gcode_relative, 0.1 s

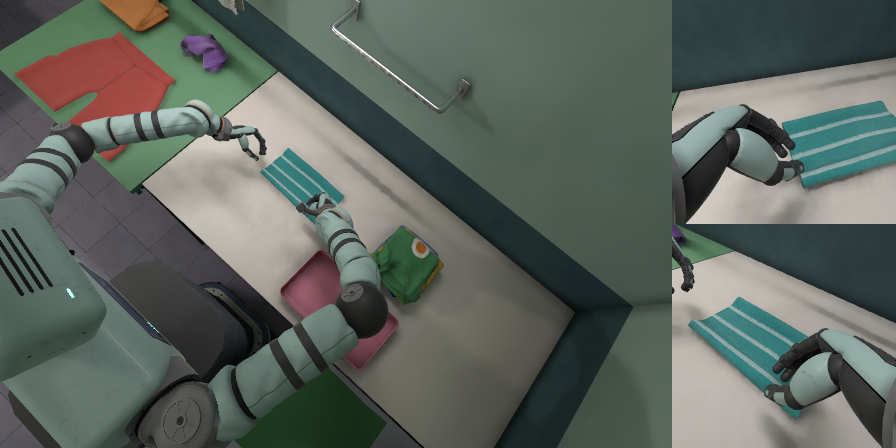R 551 -45 62, -30 48 -83, 95 19 -23, 14, tips 13 26 104, 18 53 105, 4 53 105. L 572 167 76, -9 -65 -75, -98 -7 18, 14, tips 13 -26 104, 18 -53 105, 3 -53 105. Base. Camera 266 -272 1037, 29 13 -95, 65 -75 10

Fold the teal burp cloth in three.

T1 G91 G1 X13.1 Y2.6 Z1.1 A-4.5 B-2.4 C1.0 S14.5
T2 G91 G1 X0.0 Y0.0 Z0.0 A0.0 B0.0 C0.0 S14.1
